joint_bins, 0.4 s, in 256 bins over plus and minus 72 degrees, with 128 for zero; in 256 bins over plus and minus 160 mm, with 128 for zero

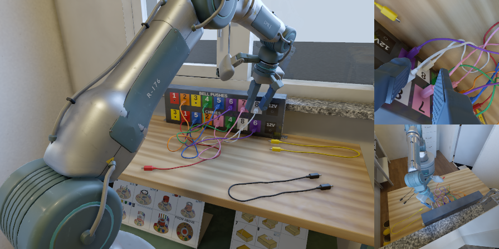R joints -1 44 67 21 65 -57, 727 91 143, 8 32 -94, -77 62 15, 34. Torso joints 67. Base. Camera -60 -317 460, 68 61 -40, 66 -75 -3

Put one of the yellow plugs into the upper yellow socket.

133 143 98 115 160 87 96 128 128 128 128
